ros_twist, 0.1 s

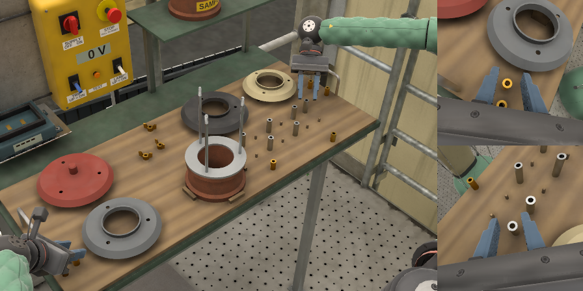R 800 -319 74, -52 52 -67, 71 71 0, 34. L 726 516 65, 26 -68 -68, -93 -36 0, 34. Base. Camera -57 746 1043, 58 -48 -66, -63 -78 1

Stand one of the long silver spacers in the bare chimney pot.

right_twist: {linear: {x: 0.002, y: 0.002, z: -0.070}, angular: {x: 0.00, y: 0.00, z: 0.00}}
right_gripper: {position: 0.034}
left_twist: {linear: {x: 0.000, y: 0.000, z: 0.000}, angular: {x: 0.00, y: 0.00, z: 0.00}}
left_gripper: {position: 0.034}
cmd_vel: {linear: {x: 0.000, y: 0.000}, angular: {z: 0.00}}
